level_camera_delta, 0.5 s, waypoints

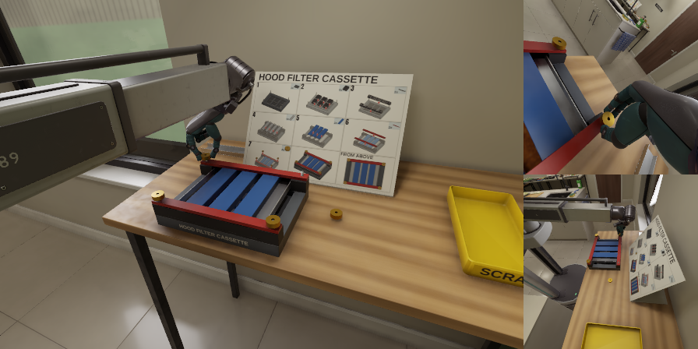R -176 338 708, 1 100 1, -100 1 -3, 20, tips 14 29 121, 24 65 123, 6 64 123, -8 28 64, -17 31 56. Base. Camera 425, -3 50 86, 100 6 0

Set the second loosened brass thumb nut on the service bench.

R500496500498488501485t501507498i500496499m500497499r500501499l500500500 B500500500
